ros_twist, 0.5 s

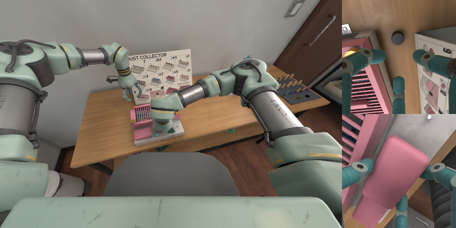R 404 44 77, 25 6 -97, -93 -24 -26, 59, tips 0 -44 146, 27 21 145, -27 21 145. L 601 226 120, 0 0 -100, 82 58 0, 43, tips 0 30 147, 25 -15 147, -25 -15 147. Base. Head 0 52. Camera 102 1 588, 61 0 -79, 0 -100 0

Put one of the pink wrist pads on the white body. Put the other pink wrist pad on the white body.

right_twist: {linear: {x: 0.000, y: 0.000, z: -0.022}, angular: {x: 0.00, y: 0.01, z: 0.00}}
right_gripper: {position: 0.044}
right_thumb: {thumb_x: 0.000, thumb_y: 0.000, thumb_z: 0.000}
right_index: {index_x: 0.000, index_y: 0.000, index_z: 0.000}
right_middle: {middle_x: 0.000, middle_y: 0.000, middle_z: 0.000}
left_twist: {linear: {x: 0.000, y: 0.000, z: 0.000}, angular: {x: 0.00, y: 0.00, z: 0.00}}
left_gripper: {position: 0.043}
left_thumb: {thumb_x: 0.000, thumb_y: 0.000, thumb_z: 0.000}
left_index: {index_x: 0.000, index_y: 0.000, index_z: 0.000}
left_middle: {middle_x: 0.000, middle_y: 0.000, middle_z: 0.000}
cmd_vel: {linear: {x: 0.000, y: 0.000}, angular: {z: 0.000}}
head: {pan: 0.00, tilt: 0.00}
